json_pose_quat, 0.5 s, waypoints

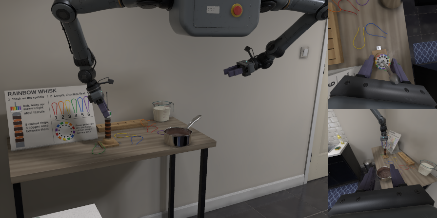R 288 -250 362, 7 96 -29, 100 -5 7, 43. L 363 369 169, -7 -40 -91, -99 16 0, 48. Base. Camera -1199 575 617, 92 -30 -26, -30 -95 2
{"right": {"position": [0.288, -0.250, 0.362], "rotation": [0.391, -0.568, -0.566, -0.451], "gripper": 0.043}, "left": {"position": [0.363, 0.369, 0.169], "rotation": [0.160, 0.633, -0.746, 0.134], "gripper": 0.048}, "base": [0.000, 0.000, 0.000]}

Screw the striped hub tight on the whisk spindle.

{"left": {"position": [0.357, 0.367, 0.169], "rotation": [0.076, 0.909, -0.360, 0.193]}}
